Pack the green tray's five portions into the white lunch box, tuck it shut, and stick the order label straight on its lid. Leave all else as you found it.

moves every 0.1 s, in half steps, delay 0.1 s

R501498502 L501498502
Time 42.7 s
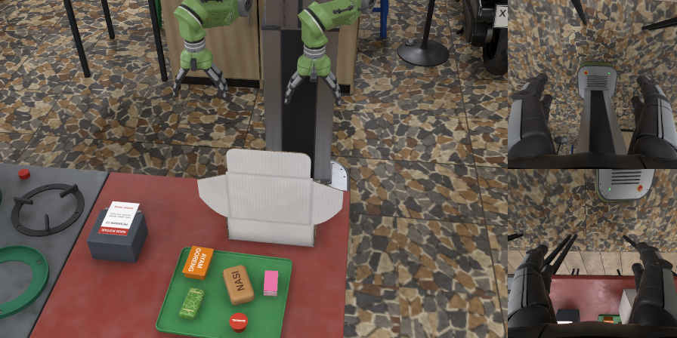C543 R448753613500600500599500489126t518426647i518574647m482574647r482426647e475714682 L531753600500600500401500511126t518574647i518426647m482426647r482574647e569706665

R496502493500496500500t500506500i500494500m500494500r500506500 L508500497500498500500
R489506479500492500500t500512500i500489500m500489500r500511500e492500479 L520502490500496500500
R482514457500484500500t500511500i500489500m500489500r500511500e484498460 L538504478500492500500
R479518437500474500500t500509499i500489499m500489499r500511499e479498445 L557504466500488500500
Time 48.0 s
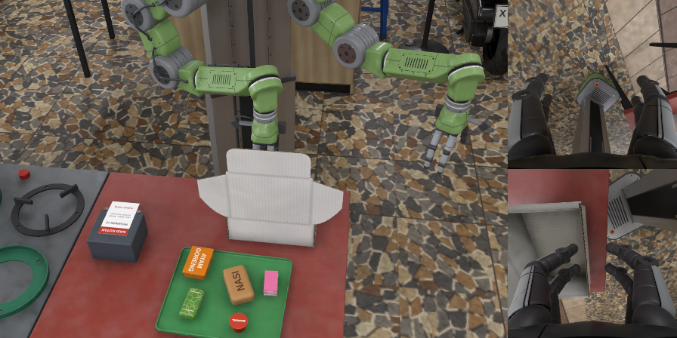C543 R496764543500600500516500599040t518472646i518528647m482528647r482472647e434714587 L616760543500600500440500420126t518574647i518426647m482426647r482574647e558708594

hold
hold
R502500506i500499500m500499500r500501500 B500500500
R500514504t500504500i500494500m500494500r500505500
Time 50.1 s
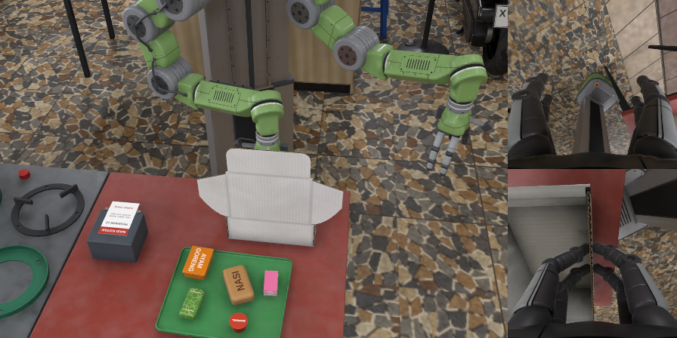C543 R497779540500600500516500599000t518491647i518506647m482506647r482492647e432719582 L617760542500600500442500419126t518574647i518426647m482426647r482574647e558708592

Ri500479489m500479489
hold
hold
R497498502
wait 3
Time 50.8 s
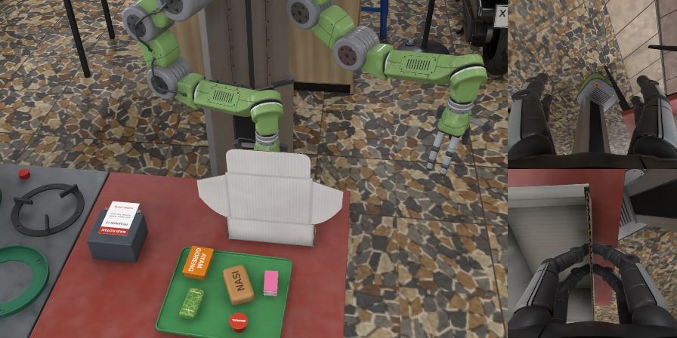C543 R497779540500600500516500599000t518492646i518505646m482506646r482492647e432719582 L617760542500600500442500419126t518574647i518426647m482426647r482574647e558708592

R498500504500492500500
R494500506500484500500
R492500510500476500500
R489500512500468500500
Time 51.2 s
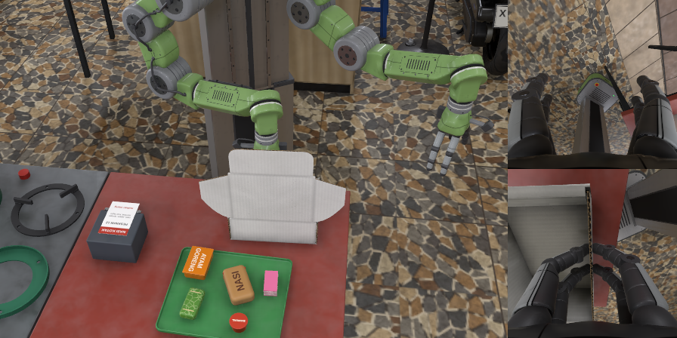C543 R496779541500600500508500600000t518492646i518505646m482505646r482492647e432719583 L617760542500600500442500419126t518574647i518426647m482426647r482574647e558708592

R488500510500464500500
R485500507500462500500
R487500501500460500500
R489500498500460500500
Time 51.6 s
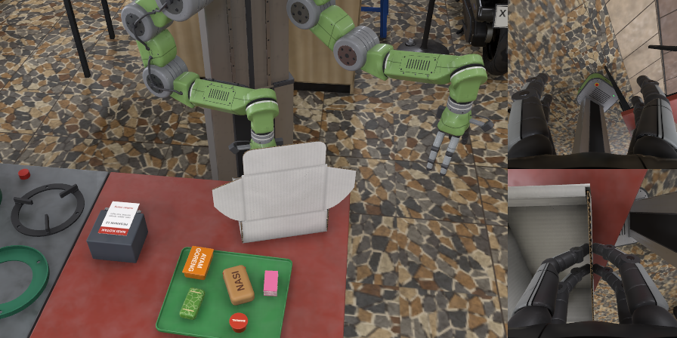C543 R494779543500600500481500598000t518492646i518505646m482505646r482492647e429719584 L617760542500600500442500419126t518574647i518426647m482426647r482574647e558708592

R490500495500460500500
R491498489500460500500
R489498483500462500500
R492500479500462500500
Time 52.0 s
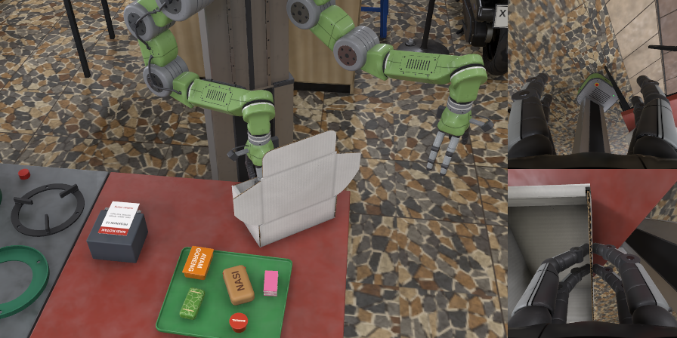C543 R492780541500600500453500588000t518492646i518505646m482505646r482492647e429720586 L617760542500600500442500419126t518574647i518426647m482426647r482574647e558708592

R493500474498460501500
R494498468498460501500
R496498464500460500500
R497498462500462500500
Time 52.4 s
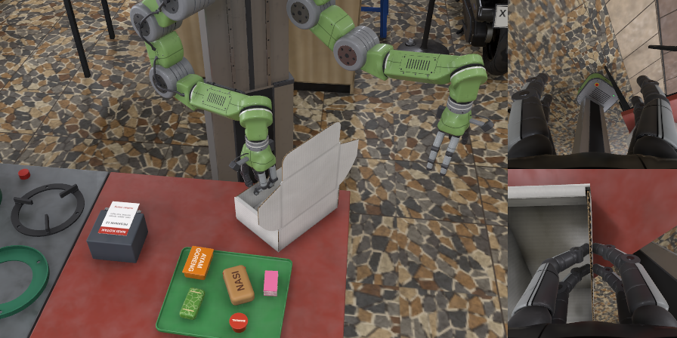C543 R491779535500600500430500571000t518492646i518505646m482505646r482492647e433722586 L617760542500600500442500419126t518574647i518426647m482426647r482574647e558708592

R496500457498462501500
R500498455498462501500
R501498454500462500500
R503498456500464500500
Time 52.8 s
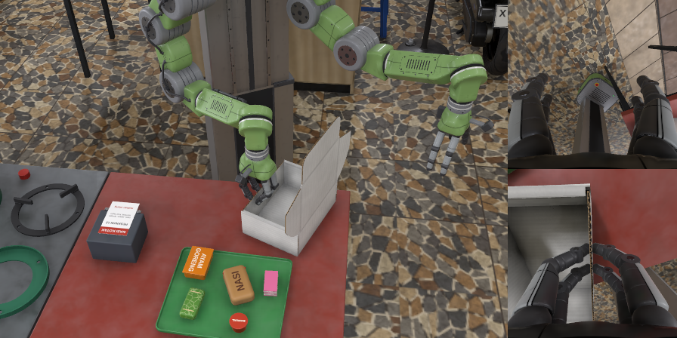C543 R490779525500600500413500549000t518492646i518505646m482505646r482492647e440724584 L617760542500600500442500419126t518574647i518426647m482426647r482574647e558708592

R502498466498472501500
R500498478497482499500
R499498491
hold
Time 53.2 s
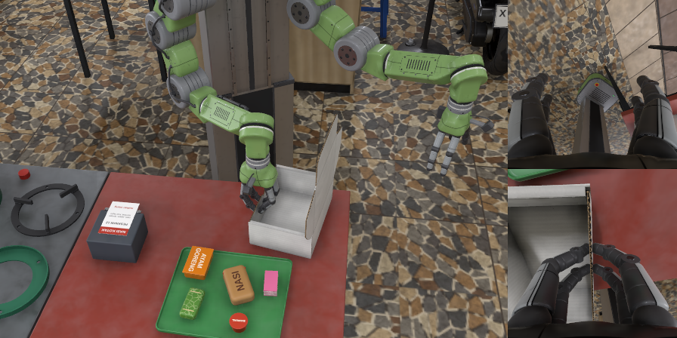C543 R491779518500600500405500532000t518492646i518505646m482505646r482492647e444726580 L617760542500600500442500419126t518574647i518426647m482426647r482574647e558708592

R498500501500500500500
R498500501
hold
Rt500510496i500484493m500485493r500516493
Rt500503499i500495498m500495498r500506498
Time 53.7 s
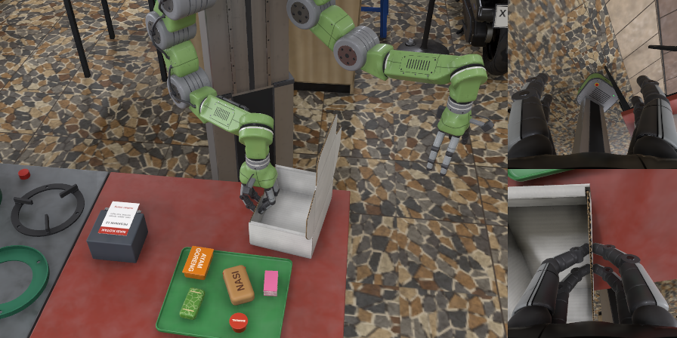C543 R491779518500600500405500532000t518492646i518505646m482506646r482492647e445726579 L617760542500600500442500419126t518574647i518426647m482426647r482574647e558708592

R499496503t500499500i500501500m500501500r500499500
Rt500499500r500499500
R498492501t500498499i500501499m500501499r500498499
R498478501t500498499i500502499m500502499r500498499
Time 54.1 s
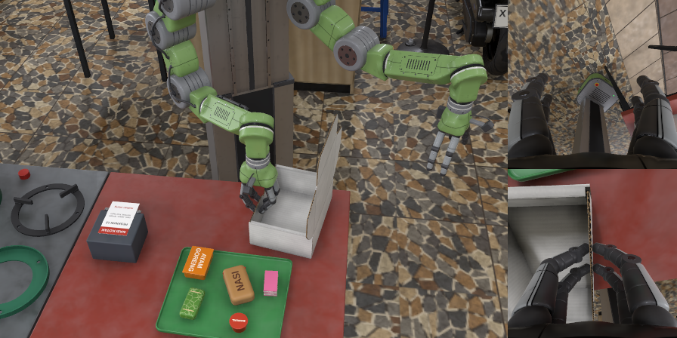C543 R491779518500600500405500532002t518490647i518507647m482508647r482490647e445726579 L617760542500600500442500419126t518574647i518426647m482426647r482574647e558708592

R497462499500502500500t500494500i500507500m500507500r500495500
R496450493500510500500t500489500i500513500m500513500r500490500
R495444484500520500500t500485500i500517500m500517500r500485500
R493462478500530500500t500483500i500519500m500519500r500482500
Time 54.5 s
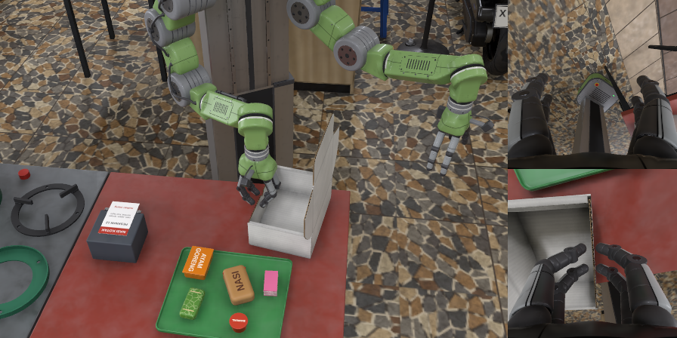C543 R491770517500600500407500537018t518482646i518515647m482516646r482484647e446724578 L617760542500600500442500419126t518574647i518426647m482426647r482574647e558708592

R491486475500536500500t500482500i500519500m500519500r500481500
R491500470500538500500t500482500i500519500m500519500r500481500
R491500470500538500500t500482500i500519500m500519500r500481500
R491498470500538500500t500487500i500515500m500515500r500485500
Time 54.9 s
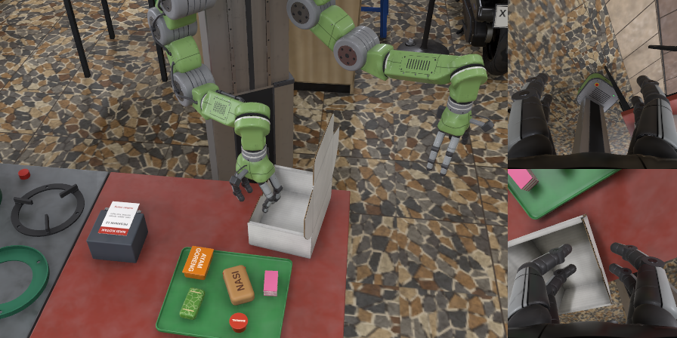C543 R489767511500600500420500560062t518460646i518537647m482538647r482462647e448722575 L617760542500600500442500419126t518574647i518426647m482426647r482574647e558708592

R490498473500538500500t500493500
R490500473498538501500
R492498472498538501500
R492498472500536500500
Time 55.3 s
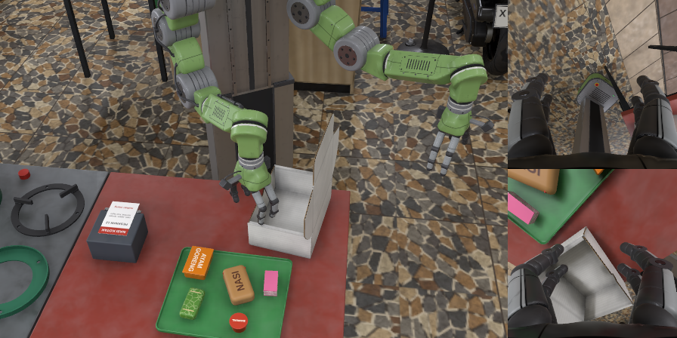C543 R487767505500600500440500580083t518450646i518549647m482549647r482450647e451721572 L617760542500600500442500419126t518574647i518426647m482426647r482574647e558708592

R491498470500536500500
R489498471498538501500
R490500473497538499500
R490500473499538498500
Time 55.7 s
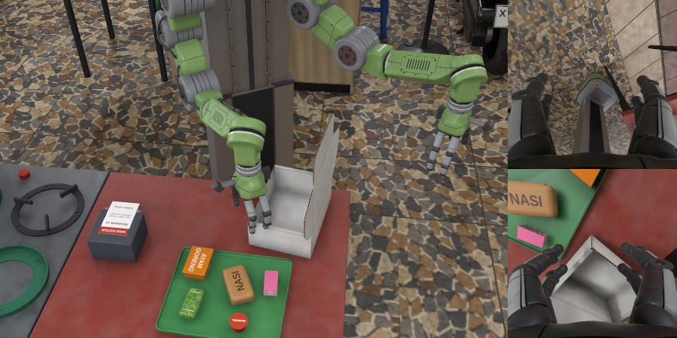C543 R486767498500600500464500593083t518450646i518549647m482549647r482450647e453720567 L617760542500600500442500419126t518574647i518426647m482426647r482574647e558708592

R492498472500538500500
R492498472500538500500e508500476
R492502472498538501500e508502479
R490504473498536501500e506500480
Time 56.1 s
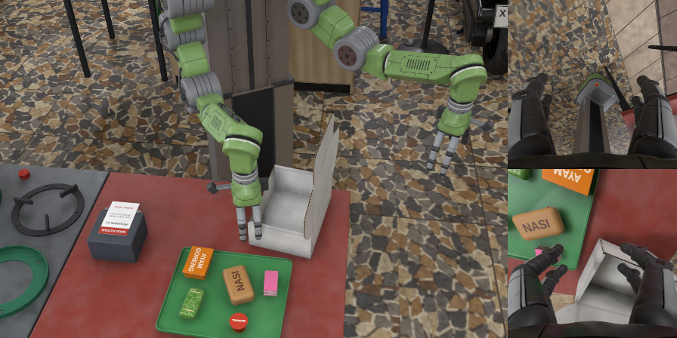C543 R484767492500600500492500600083t518450646i518549647m482549647r482450647e455719563 L617760542500600499442500419126t518574647i518426647m482426647r482574647e558708592

R490502473500536500500e506496480
R491504475499538498500e505496478
R493506474499538498500e506498480
R491508475498538501500
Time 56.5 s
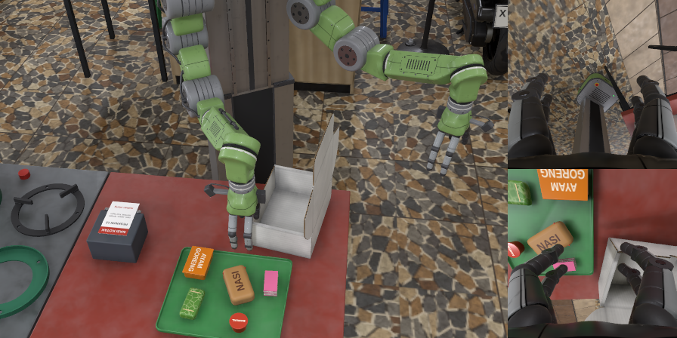C543 R482769486500600500520500598083t518450646i518549647m482549647r482450647e456719558 L617760542500600500442500419126t518574647i518426647m482426647r482574647e558708592

R491510475498538501500
R491512475500538500500
R493512474500536500500
R492512477500536500500
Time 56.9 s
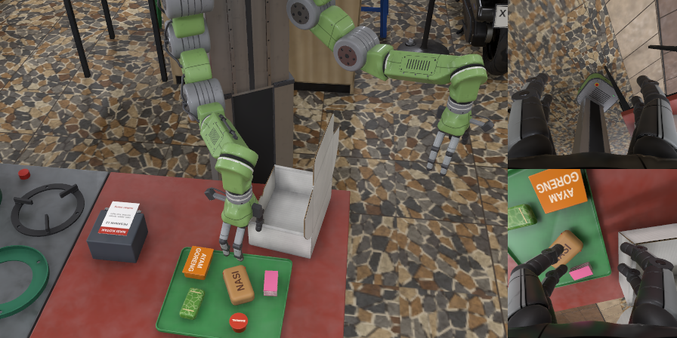C543 R481771480500600501546500589083t518450646i518549647m482549647r482450647e457718553 L617760542500600500442500419126t518574647i518426647m482426647r482574647e558708592

R492514477497538499500
R491512475497538499500
R491514475500538500500
R492514477500538500500
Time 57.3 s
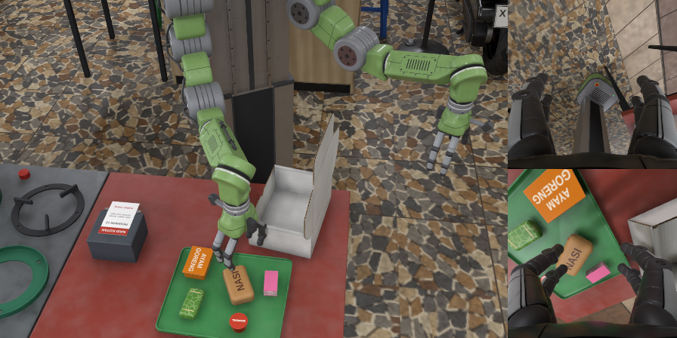C543 R479774474500600500569500572083t518450646i518549647m482549647r482450647e458718549 L617760542500600500442500419126t518574647i518426647m482426647r482574647e558708592

R492514477498538501500
R491512475498538501500
R492514477499536498500
R493512478499534498500
